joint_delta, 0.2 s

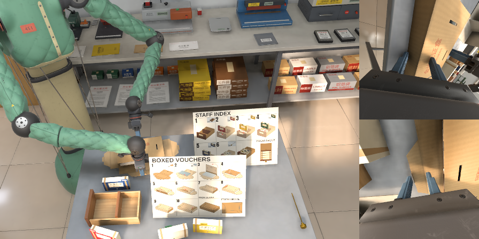R joints 56 5 -79 59 -121 80 168, 829 135 34, -5 2 -100, -91 41 5, 36. L joints 12 47 -48 111 -161 47 123, 651 217 33, 58 -27 -77, 70 -32 64, 54. Torso joints 912. Base. Camera 1770 -182 1372, -60 36 -72, 56 83 -5

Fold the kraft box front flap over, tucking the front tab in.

R501498501490502496492500 L500499500499500500500499 B500500500
